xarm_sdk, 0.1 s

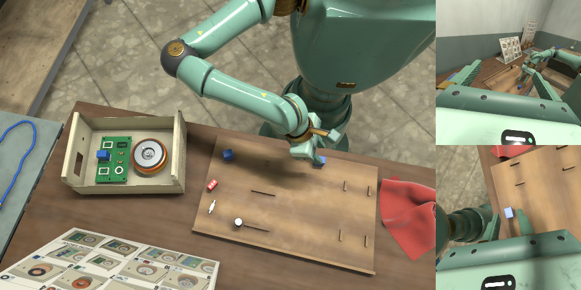R 419 -108 97, 7 54 -84, 98 -19 -4, 36. L 404 243 404, 49 -86 -13, -87 -48 -6, 110. Camera 755 -316 892, -39 -8 -92, -9 99 -4
right.set_servo_cartesian([418.7, -108.0, 96.9, -177.3, -33.0, 77.6])
right.set_gripper_position(278)
left.set_servo_cartesian([403.6, 242.6, 403.6, -155.5, -81.7, -85.4])
left.set_gripper_position(850)

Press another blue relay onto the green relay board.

right.set_servo_cartesian([417.2, -94.3, 91.2, -179.7, -35.3, 82.0])
left.set_servo_cartesian([403.5, 242.4, 403.6, -155.2, -81.7, -85.7])
